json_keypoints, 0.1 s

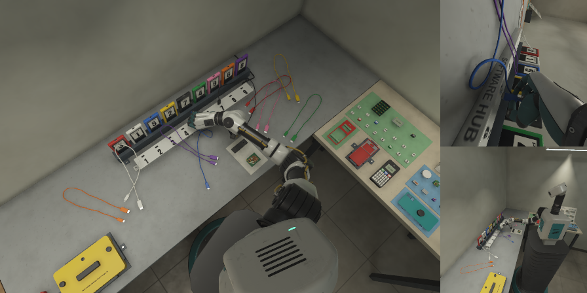R 548 -388 60, 85 -21 -48, 30 95 11, 5, tips 18 33 106, 18 60 109, 7 45 64, -10 43 57, -22 41 51. Base. Camera 104 18 1143, 22 -31 -93, -81 -59 1
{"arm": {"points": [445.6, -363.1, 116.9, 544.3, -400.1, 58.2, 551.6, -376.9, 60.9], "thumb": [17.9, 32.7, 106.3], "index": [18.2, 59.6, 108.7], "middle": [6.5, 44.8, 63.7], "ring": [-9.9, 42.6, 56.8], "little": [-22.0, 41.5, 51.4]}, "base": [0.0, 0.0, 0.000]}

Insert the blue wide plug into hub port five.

{"arm": {"points": [444.7, -364.2, 109.6, 544.1, -398.2, 50.9, 550.1, -379.3, 53.4], "thumb": [21.0, 58.5, 89.4], "index": [24.5, 34.6, 89.7], "middle": [6.5, 44.8, 62.7], "ring": [-9.9, 43.0, 57.1], "little": [-21.7, 41.2, 51.7]}}
